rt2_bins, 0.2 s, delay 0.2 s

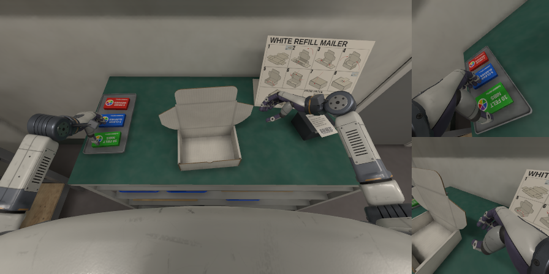R 525 -224 953, -12 61 -78, 94 33 11, 34, tips 15 23 125, 21 71 125, 4 71 125, -13 72 122, -27 74 109. L 495 429 873, 0 0 -100, -100 -9 0, 82, tips 15 2 124, 21 -95 125, 4 -95 125, -13 -96 122, -28 -96 106. Base. Head 0 60. Camera 116 0 1485, 50 0 -87, 0 -100 0

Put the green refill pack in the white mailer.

0 131 127 128 132 129 122 166 128 128 128 128 128 128 128 128 128 128 128 128 128 128 128 128 128 128 128 128 128 38 128 128 128 128 128 128 128 128 128 128 128 128 128 128 128 128 128 128 128 128
